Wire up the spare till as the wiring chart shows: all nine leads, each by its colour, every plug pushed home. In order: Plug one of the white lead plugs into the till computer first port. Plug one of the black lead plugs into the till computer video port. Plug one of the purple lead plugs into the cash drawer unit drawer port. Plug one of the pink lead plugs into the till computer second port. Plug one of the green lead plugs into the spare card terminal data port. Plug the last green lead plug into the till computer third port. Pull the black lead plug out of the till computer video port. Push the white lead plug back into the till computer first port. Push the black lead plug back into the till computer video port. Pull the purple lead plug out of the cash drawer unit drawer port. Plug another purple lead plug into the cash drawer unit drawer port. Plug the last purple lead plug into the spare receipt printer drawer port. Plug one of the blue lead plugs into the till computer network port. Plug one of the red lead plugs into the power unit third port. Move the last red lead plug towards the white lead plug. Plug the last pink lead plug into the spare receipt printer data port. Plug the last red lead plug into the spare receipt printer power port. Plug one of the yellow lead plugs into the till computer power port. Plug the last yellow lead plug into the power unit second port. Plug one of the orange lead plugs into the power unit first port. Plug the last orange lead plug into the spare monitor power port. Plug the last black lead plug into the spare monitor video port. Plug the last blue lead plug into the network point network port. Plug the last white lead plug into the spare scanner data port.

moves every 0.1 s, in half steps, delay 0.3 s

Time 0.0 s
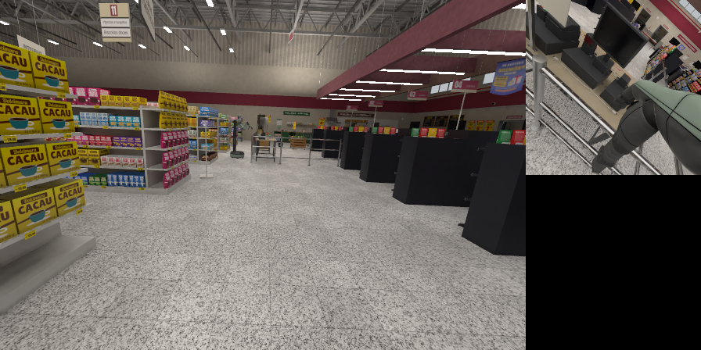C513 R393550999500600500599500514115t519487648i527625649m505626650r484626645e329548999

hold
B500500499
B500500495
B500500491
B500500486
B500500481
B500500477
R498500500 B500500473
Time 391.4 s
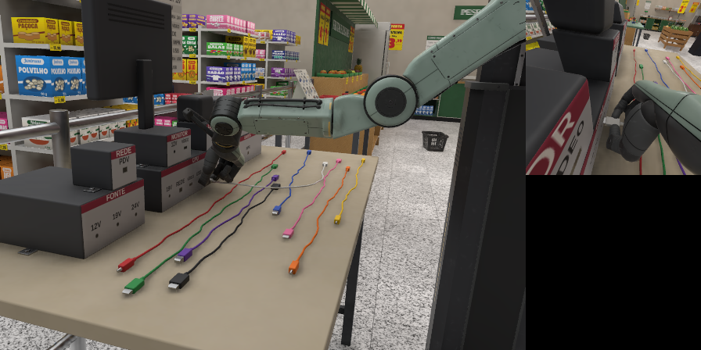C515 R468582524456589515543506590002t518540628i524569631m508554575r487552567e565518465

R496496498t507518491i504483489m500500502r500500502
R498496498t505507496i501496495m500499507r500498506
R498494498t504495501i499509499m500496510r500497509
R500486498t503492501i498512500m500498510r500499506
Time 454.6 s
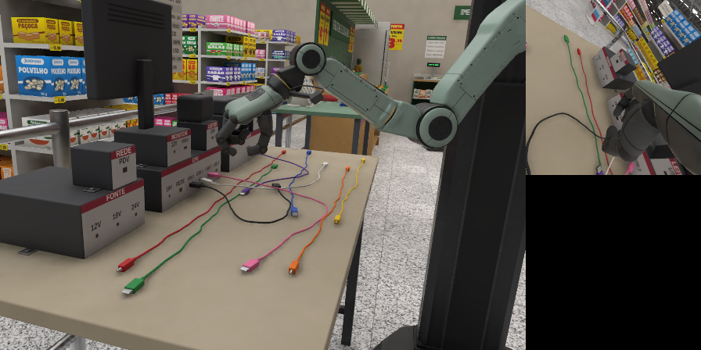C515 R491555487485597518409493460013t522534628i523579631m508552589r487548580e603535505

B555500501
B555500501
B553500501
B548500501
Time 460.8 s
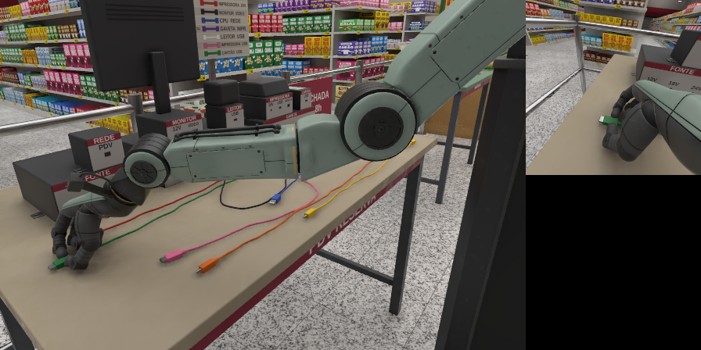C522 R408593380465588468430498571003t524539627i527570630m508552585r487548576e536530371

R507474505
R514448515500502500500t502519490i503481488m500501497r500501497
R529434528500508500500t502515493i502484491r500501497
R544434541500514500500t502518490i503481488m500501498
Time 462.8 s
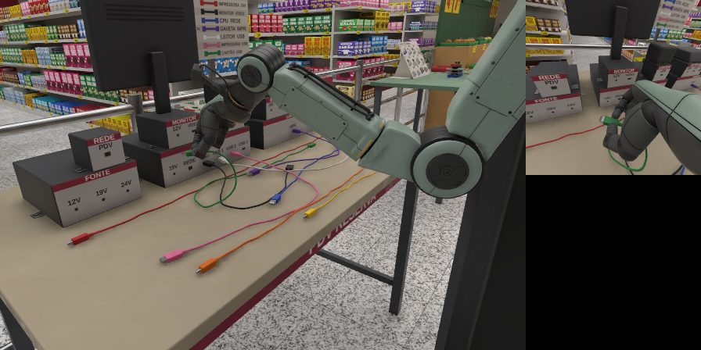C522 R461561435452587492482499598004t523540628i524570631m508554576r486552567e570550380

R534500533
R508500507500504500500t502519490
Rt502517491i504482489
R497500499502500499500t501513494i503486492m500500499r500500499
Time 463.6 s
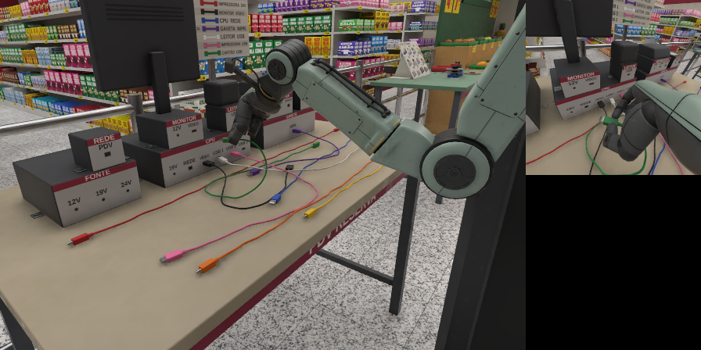C522 R478560452452587501500499600004t523540628i524570631m508554575r486552567e576551382

B476500498
B464500497
B455500497
B450500496
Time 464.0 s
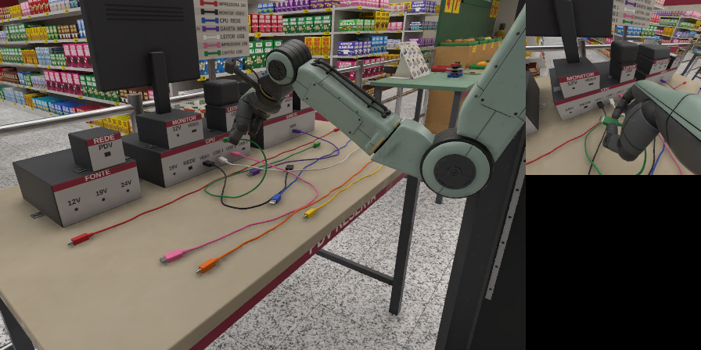C522 R479560453452588502500498600004t523539628i524570631m508554575r486552566e577551384

B449500496
B453500496
B461500496
R499500498 B472500497
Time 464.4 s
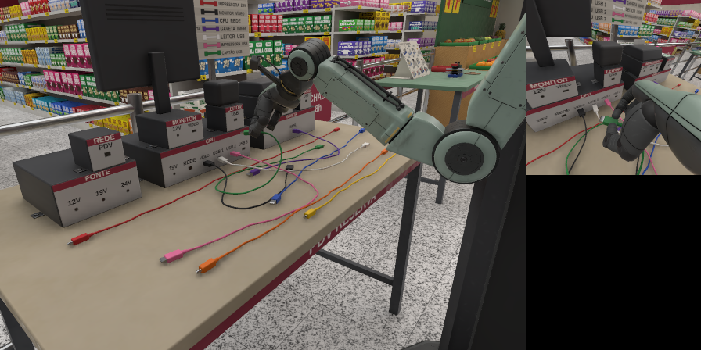C522 R492560469452588502501498600004t523539628i524570631m508554575r486552566e589551398

B484500499
hold
hold
hold
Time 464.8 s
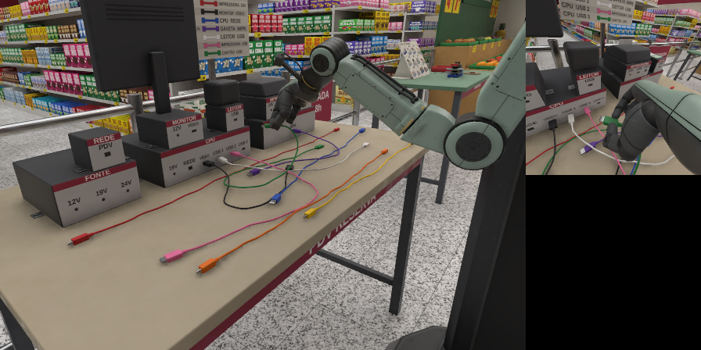C522 R505560485451587502502499600004t523539628i524570631m508554575r486552566e601551412

hold
hold
hold
hold
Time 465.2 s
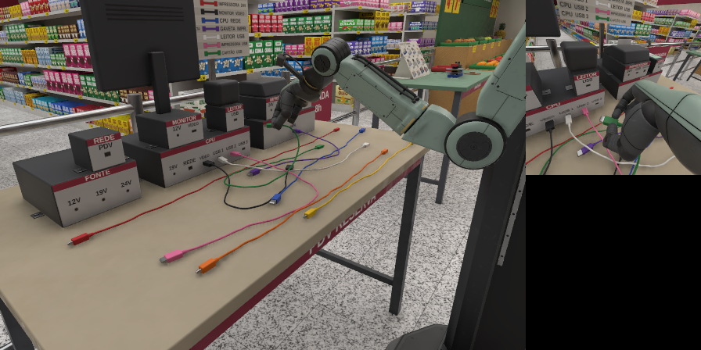C522 R505560485452588503502498600004t523539628i524570631m508554575r486552566e602551413

R528494531500510500500
R558488563500520500500
R568486576500524500500i502490495m500500501r500500501
R565488575500524500500t501511495i502488493
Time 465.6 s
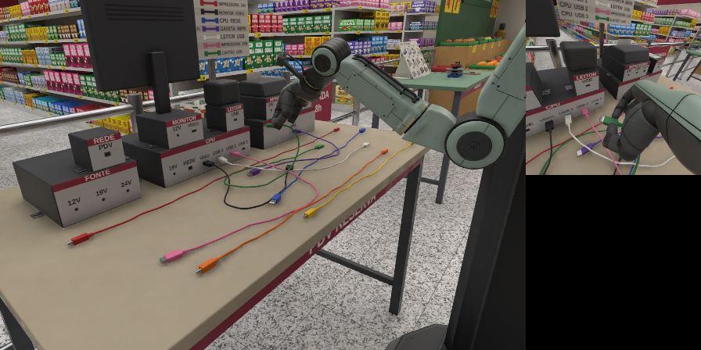C522 R506560485452588502502498600004t523539628i524570631m508554575r486552566e602551413

R563488574500524500500t501513494i503486492
R561490575502524499500i503487492
R562490577502524499500t501510495i502489494
R560490578500524500500t500509496i501490494
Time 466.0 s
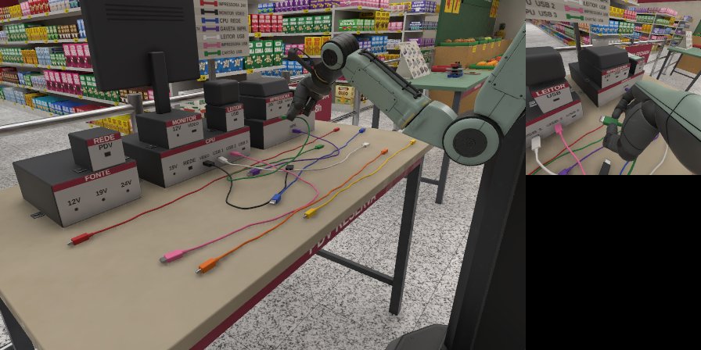C522 R519557501452587510519499598004t524539628i524570631m508554575r486552567e603551417

R558492578500524500500t501509496
R556492579502524499500t501511495i502488493
R555494580502524499500t501513494i503486492
R551496582502524499500t501516493i503484491
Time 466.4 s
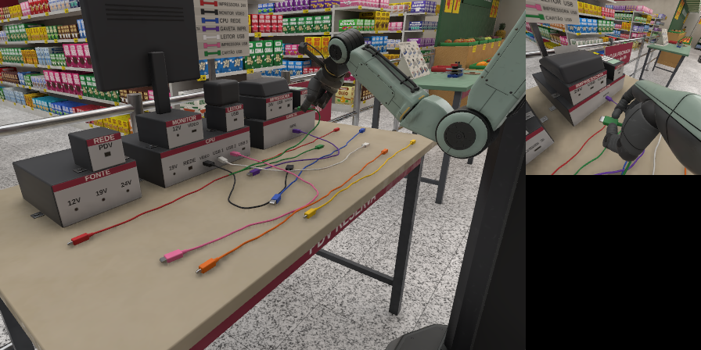C522 R533555518455587518536499593004t523539628i524570631m508554576r486552567e603549424

R549498583502524499500t502518491i504483489
R546500585502524499500t502520490i504481488
R540502587502524499500t502521489i504480487
R533506591502522499500
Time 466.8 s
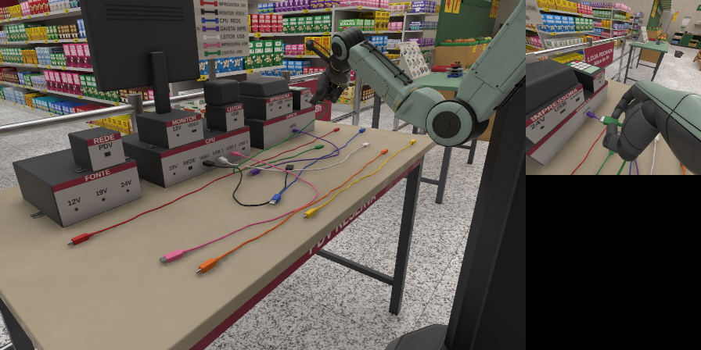C522 R545554537459587527552499585004t524539628i524570631m508554576r486552567e602545433

R520514591502518499500t502520489
R506522586502512499500
R490524567
R482522545
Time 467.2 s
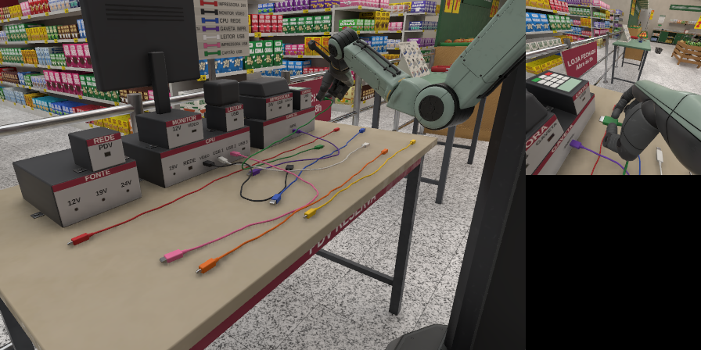C522 R554555557464587533566499575003t524540628i525570631m508554576r486552567e600538445

R484512521
R493504504501500502500
R496500497t502518490i503481488
Rt501514493i501485491m500500499r500500499
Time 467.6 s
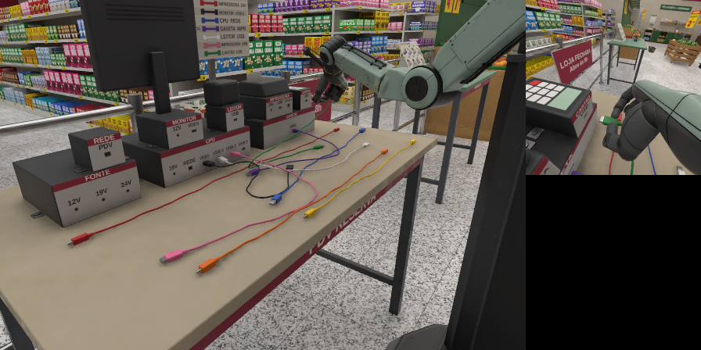C522 R553560573466587535570498571003t524540628i526570631m508554576r486552567e596530455

Rt501510496i502489494m500501498
Rt500509496i502490495m500500499
hold
Rm500500501r500500501
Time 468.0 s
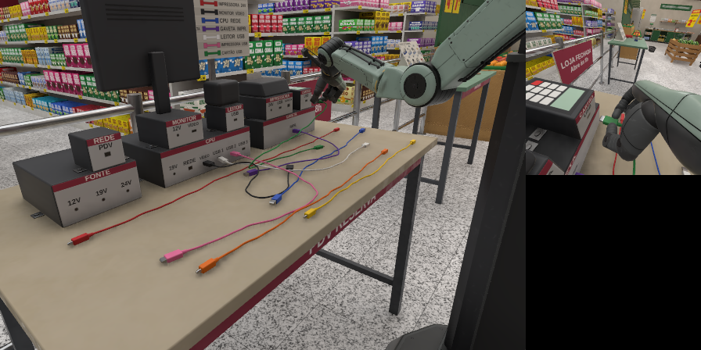C522 R552560573466587536571499571004t524539628i524570631m508554575r486552567e595529456

hold
hold
R496500506499498498500
R491500513497492495500
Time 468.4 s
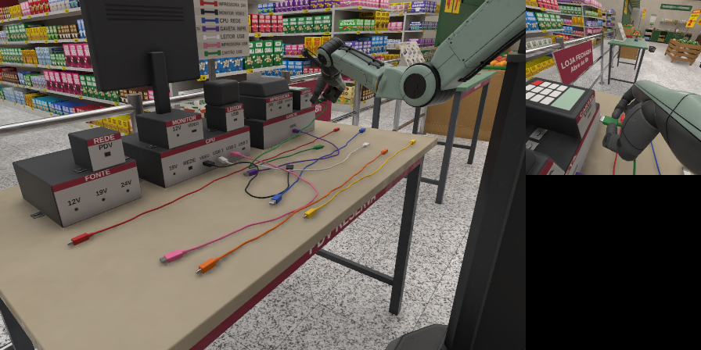C522 R552560573466587536570499571004t524539629i524570631m508554575r486552567e595529456

R488500517497490495500
R487500515498494496500
R490500512499496498500
R493498508
